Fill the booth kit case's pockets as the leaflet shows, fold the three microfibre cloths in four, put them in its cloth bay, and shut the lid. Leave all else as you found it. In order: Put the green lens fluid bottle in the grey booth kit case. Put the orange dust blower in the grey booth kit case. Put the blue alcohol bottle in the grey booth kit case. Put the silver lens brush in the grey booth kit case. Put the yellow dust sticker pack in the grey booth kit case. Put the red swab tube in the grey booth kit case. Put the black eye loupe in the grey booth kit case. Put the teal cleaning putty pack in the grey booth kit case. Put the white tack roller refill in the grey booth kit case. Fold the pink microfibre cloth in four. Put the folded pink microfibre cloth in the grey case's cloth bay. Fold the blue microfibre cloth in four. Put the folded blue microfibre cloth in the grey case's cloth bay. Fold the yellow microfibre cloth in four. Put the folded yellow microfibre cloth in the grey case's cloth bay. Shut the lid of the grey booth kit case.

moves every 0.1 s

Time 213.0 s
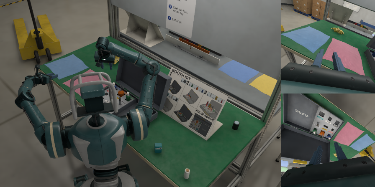C541 R452738588502594534400500506040e517722565 L351795644550535579586494449030e343754531

B497495515
B497495515
B497495514
B498495513
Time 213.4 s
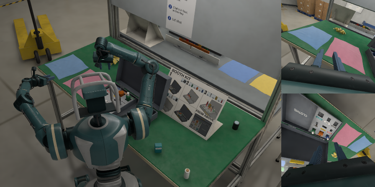C541 R450738587501594534400500502040e515722567 L346795639546535581588494453030e343754526

B498496511
B498497510
B498497508
B499498507
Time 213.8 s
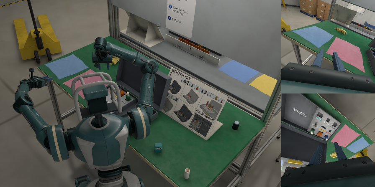C541 R448738587500594534400500499040e514722569 L343795636544535583589494455030e344754523

B499498505
B500499504
hold
hold
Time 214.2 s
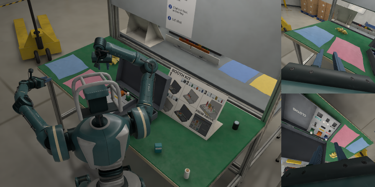C541 R447738587499594534400500498040e513722570 L342795635543535583590494456030e343754521

hold
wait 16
B500500503
B502500513
B505501529
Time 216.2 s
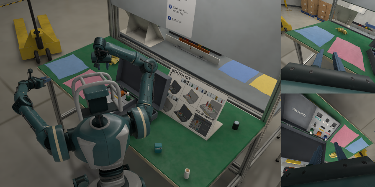C541 R446738587499594534400500497040e512722571 L340795634542535584590494457030e343754520

B508501546
B511502559
B512502567
B512502570
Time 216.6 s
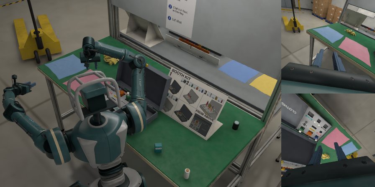C541 R429738588494594533401500484040e494722582 L318795620531535588595494469030e335754505

B511502567
B510502560
B509502549
B506501534
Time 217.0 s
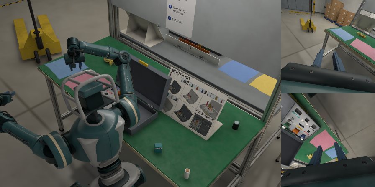C541 R404738585488594532407500464040e472722591 L289795594512535593599494489030e329754487

B503500516
B499499504
B497498499
B496497499
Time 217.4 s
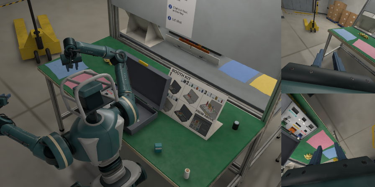C541 R401738584487594531408500462040e469722592 L286795589510535593599494492030e329754484

B495496500
B493494500
B492494500
B492494500
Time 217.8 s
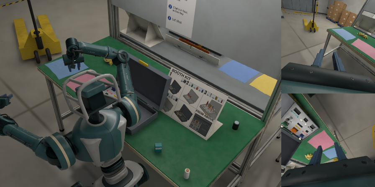C541 R405738583487594531408500462040e473722591 L290795589510535593599494492030e333754484

B493494500
B495495500
B496496500
hold
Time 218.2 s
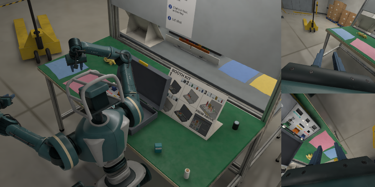C541 R408738583487594531408500462040e476722591 L293795589510535593599494492030e336754483

hold
hold
hold
hold
hold
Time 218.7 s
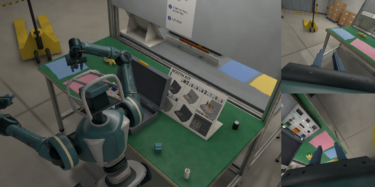C541 R408738583487594531408500462040e476722591 L293795589510535593599494492030e336754483

hold
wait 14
B492502500
B478504500
B461508501
